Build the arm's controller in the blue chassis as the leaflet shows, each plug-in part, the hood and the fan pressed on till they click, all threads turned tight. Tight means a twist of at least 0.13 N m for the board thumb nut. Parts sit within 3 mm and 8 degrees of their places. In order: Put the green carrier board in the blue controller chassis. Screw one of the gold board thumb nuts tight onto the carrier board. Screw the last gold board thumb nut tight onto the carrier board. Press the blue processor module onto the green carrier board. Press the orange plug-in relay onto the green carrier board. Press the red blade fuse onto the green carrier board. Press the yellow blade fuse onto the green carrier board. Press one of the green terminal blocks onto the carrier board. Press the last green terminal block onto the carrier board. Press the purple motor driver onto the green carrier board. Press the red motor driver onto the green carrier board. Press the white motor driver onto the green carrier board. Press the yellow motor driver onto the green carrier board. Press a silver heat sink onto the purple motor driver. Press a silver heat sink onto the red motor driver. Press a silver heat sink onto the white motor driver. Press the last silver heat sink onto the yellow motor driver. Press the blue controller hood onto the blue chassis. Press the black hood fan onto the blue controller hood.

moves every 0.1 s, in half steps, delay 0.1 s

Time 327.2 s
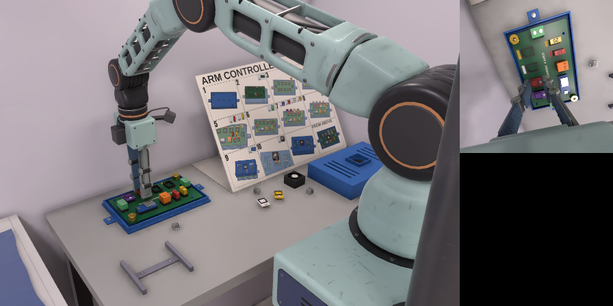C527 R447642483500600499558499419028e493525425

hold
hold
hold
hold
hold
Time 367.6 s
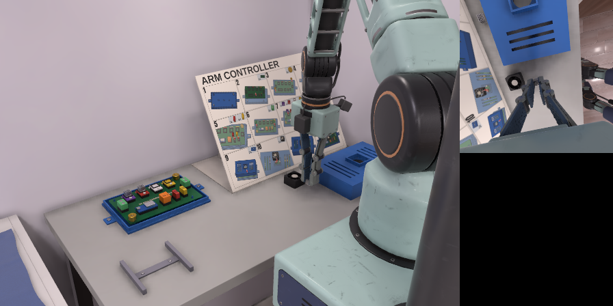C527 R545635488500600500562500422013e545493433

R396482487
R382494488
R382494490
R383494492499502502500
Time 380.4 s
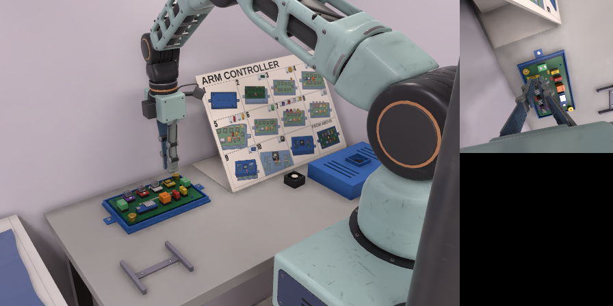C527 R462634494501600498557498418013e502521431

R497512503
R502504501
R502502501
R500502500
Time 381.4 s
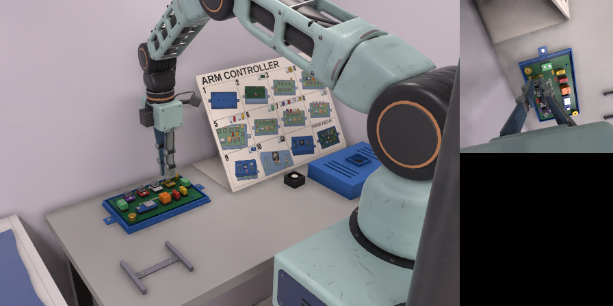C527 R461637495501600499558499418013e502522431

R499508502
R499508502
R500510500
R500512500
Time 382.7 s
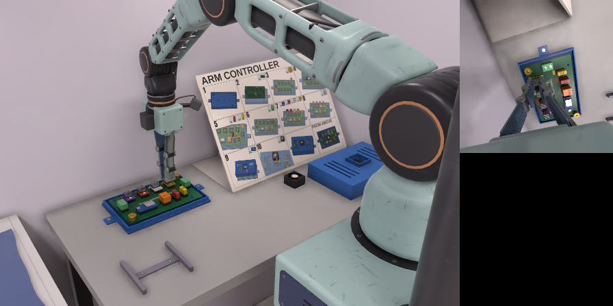C527 R461639495500600499558499418013e502525432

hold
R500518500
R500506500
R500500500
R500496500
hold
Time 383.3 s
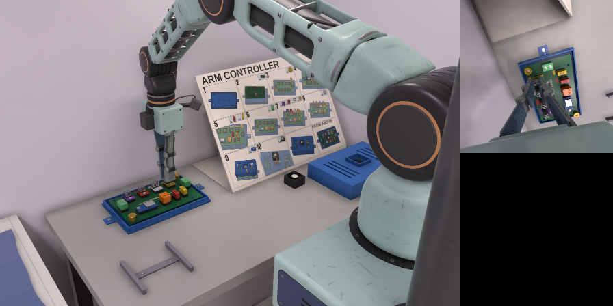C527 R461639495500600499558499418013e502524432

hold
R500496500500500500510
hold
hold
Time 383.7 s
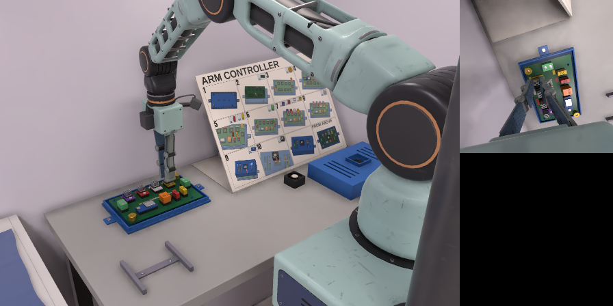C527 R461638495500600499558499418023e502523432

hold
hold
hold
R505480498
R517460492500498500540
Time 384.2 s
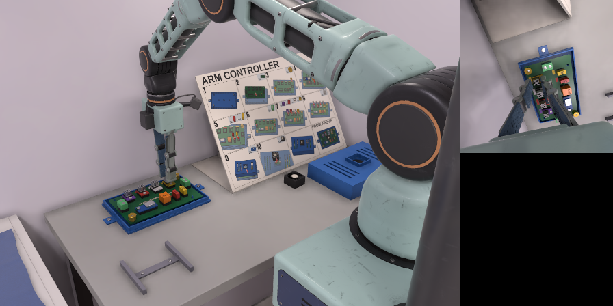C527 R461637495500600499558499418023e502522431

R549452479500494500500
R580460464500490500500
R600466460500488500500
R606470461498488499500
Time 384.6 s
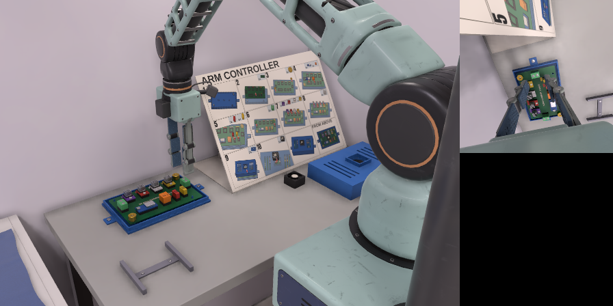C527 R477628488499600500563500422055e510504427

R610474467499490497500
R614478473499492497500
R615482485498494499500
R620488498498496499500
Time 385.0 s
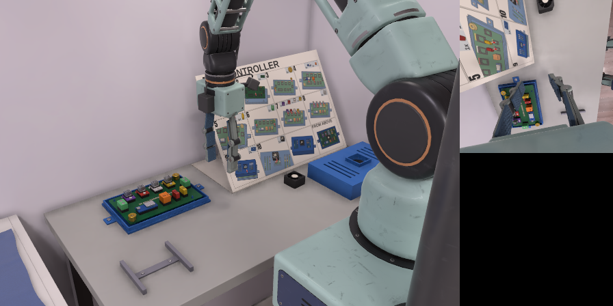C527 R501623483499600500568500427063e523491424

R620494511e566480510
R619496519e563490516
R615500527499502497500e558500518
R615504533499504497500
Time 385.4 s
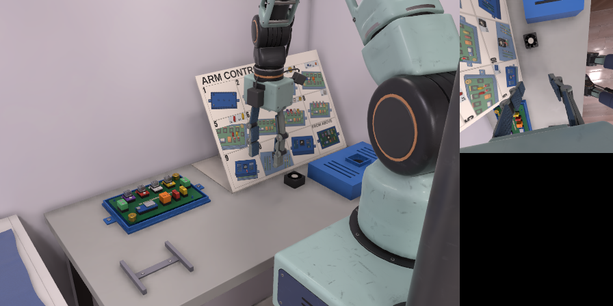C527 R527622487500600500568500427063e538488427

R610506537501506498500
R611506542501506498500
R612508543500506500500
R611510546500508500500
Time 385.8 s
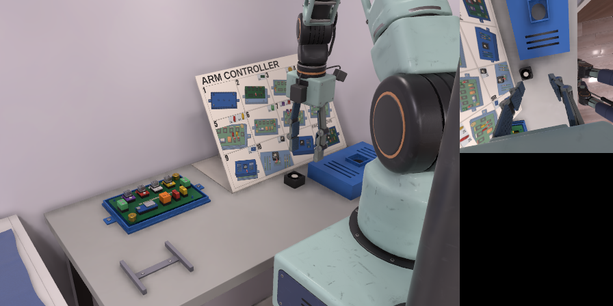C527 R551623496500600499565500424063e549492433

R609510546501508498500
R606508547503508499500
R596508544502506501500
R584510538500506500500
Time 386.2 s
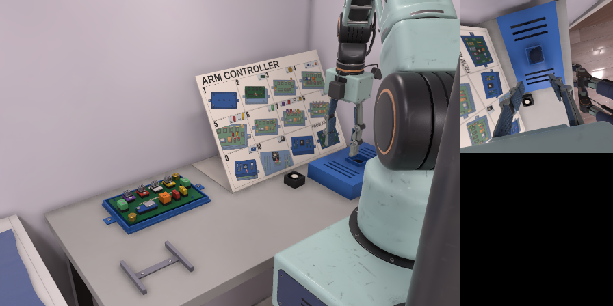C527 R574625506499600500561500421063e561500439

R560518528501504498500
R538522518
R516518508503502499500
R504510502
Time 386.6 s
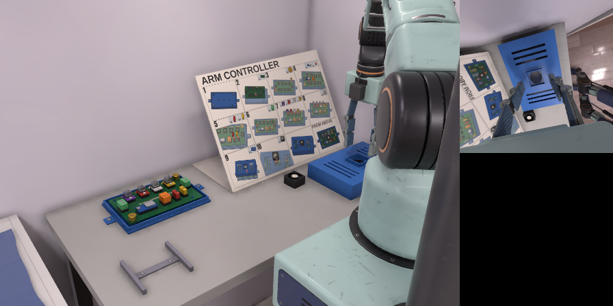C527 R583629510500600500559500419063e566506442

R498506499
hold
hold
hold
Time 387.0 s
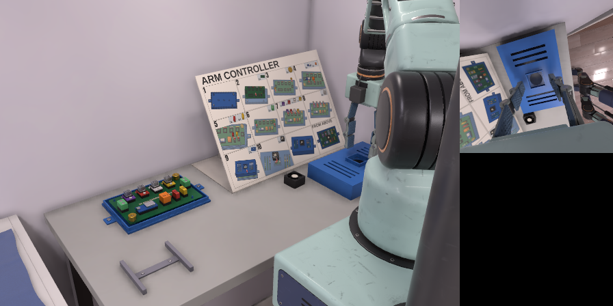C527 R583630510500600500559500419063e566507442

R497514501
R496526500
R496528500
R497520501
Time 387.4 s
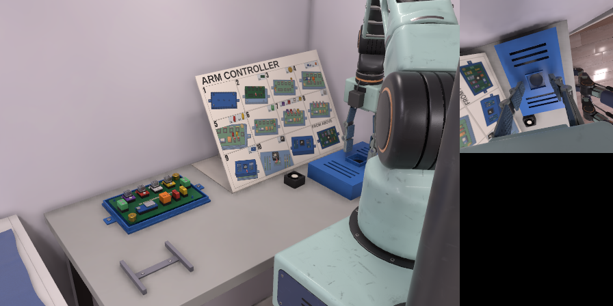C527 R582634510500600500559500419063e565509443

R500512500
R500504500
hold
R500500500500500500460
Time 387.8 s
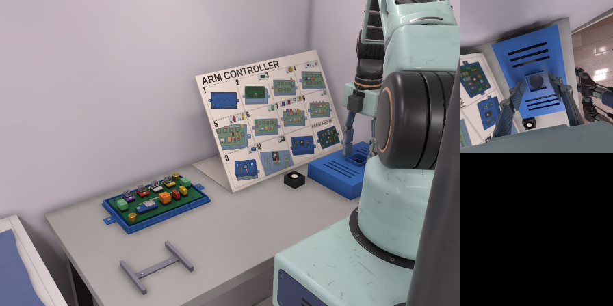C527 R582636510500600500559500419063e565510444

R500500500500500500460
R500500500500500500460
R500500500500500500460
R500498500500500500490
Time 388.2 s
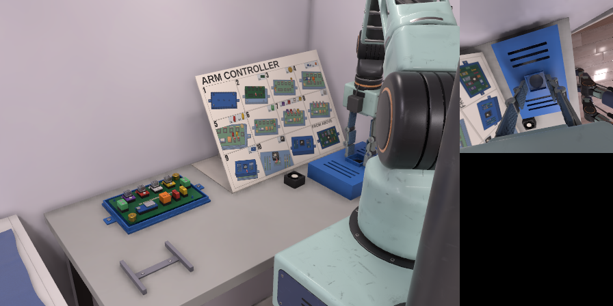C527 R582636510500600500559500419046e565510444

R500498500500500500490
R500500500500500500490
hold
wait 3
R500476500
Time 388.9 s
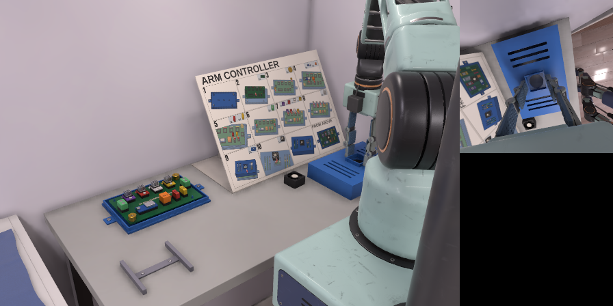C527 R582636510500600500559500419046e565510444

R496452498
R474438486500504500500
R445444466498506499500
R421460453498506499500
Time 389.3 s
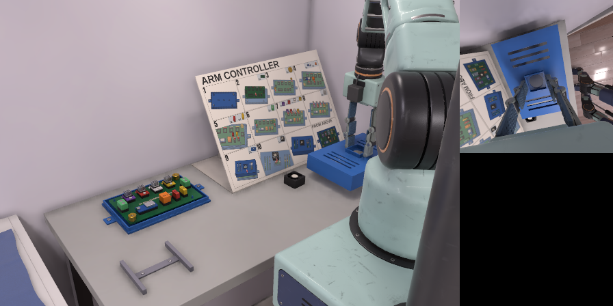C527 R578626508500600501557501418046e561500439

R403476442500508500500
R398486440499508502500
R397484442497508501500e453458463
R399484443497508501500
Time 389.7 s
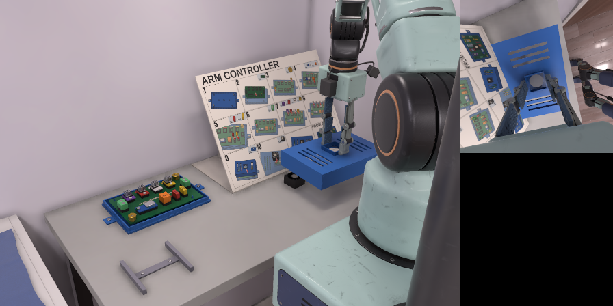C527 R558621495500600501552501415046e550489430

R399486443497508501500
R395486441497506501500
R394486443500506500500
R395486445500508500500
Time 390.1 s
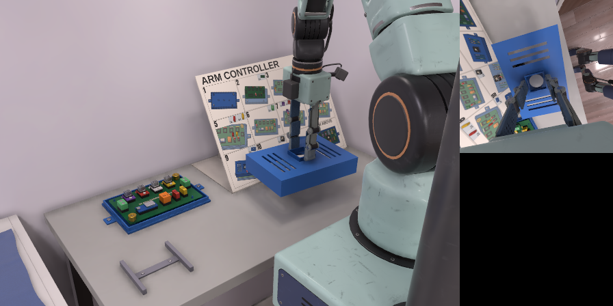C527 R538618484500600500548500412046e541484423

R393488444497508501500
R394488449497506501500
R394490453499504502500
R388490455
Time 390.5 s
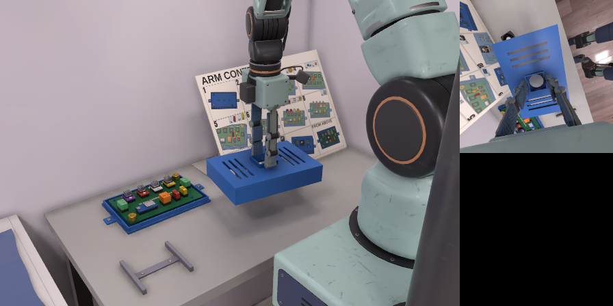C527 R512615471501600500543500410046e527480413

R387492459499502502500
R385496472
R384502484499498502500
R385510507497492501500
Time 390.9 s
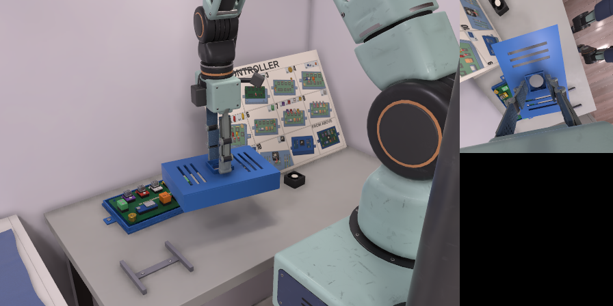C527 R487614463500600499541499409046e515482408

R392516530500486500500
R400524551500482500500e455566541
R413530566501480503500
R432536566501484503500
